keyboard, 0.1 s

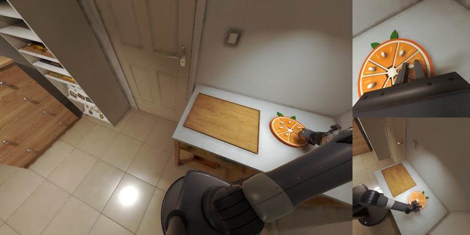R 800 662 345, 39 73 56, 82 0 -57, 19. Base. Camera 700, 0 81 58, 100 0 0

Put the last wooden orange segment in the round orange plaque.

> f1 z14
